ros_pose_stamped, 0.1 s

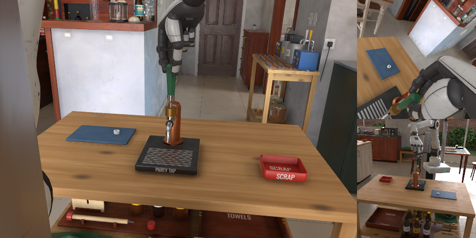R 536 -361 293, 0 -1 -100, 100 6 0, 20, tips 21 47 176, 34 88 178, 9 88 178, -14 61 80, -31 59 72. Camera -264 -118 443, 89 -30 -34, -31 -95 3
pose: {position: {x: 0.5363, y: -0.3610, z: 0.2931}, orientation: {x: 0.686, y: 0.728, z: -0.005, w: 0.003}}
gripper: {position: 0.0196}
thumb: {thumb_x: 0.0214, thumb_y: 0.0471, thumb_z: 0.1761}
index: {index_x: 0.0340, index_y: 0.0883, index_z: 0.1777}
middle: {middle_x: 0.0085, middle_y: 0.0877, middle_z: 0.1775}
ring: {ring_x: -0.0142, ring_y: 0.0609, ring_z: 0.0795}
little: {little_x: -0.0310, little_y: 0.0592, little_z: 0.0724}

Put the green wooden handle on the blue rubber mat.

pose: {position: {x: 0.5370, y: -0.3616, z: 0.2933}, orientation: {x: 0.552, y: 0.834, z: -0.001, w: -0.002}}
gripper: {position: 0.0052}
thumb: {thumb_x: 0.0240, thumb_y: 0.0750, thumb_z: 0.1661}
index: {index_x: 0.0315, index_y: 0.0758, index_z: 0.1736}
middle: {middle_x: 0.0087, middle_y: 0.0750, middle_z: 0.1726}
ring: {ring_x: -0.0145, ring_y: 0.0606, ring_z: 0.0796}
little: {little_x: -0.0303, little_y: 0.0589, little_z: 0.0728}
